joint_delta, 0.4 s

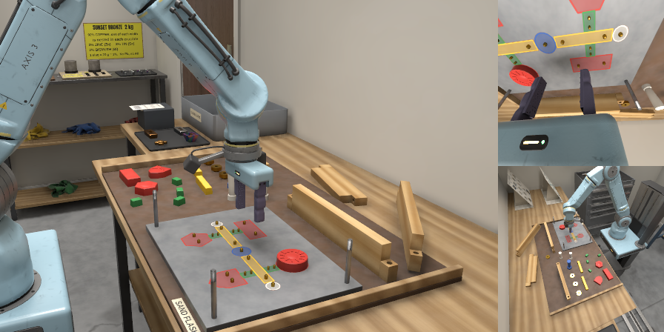R joints 16 25 9 115 -18 47 -21, 499 -69 90, 1 0 -100, -9 100 0, 57. Torso joints 457. Base. Camera 162 -840 445, 39 86 -32, 91 -41 1

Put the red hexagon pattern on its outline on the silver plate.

R406457565585479462489500
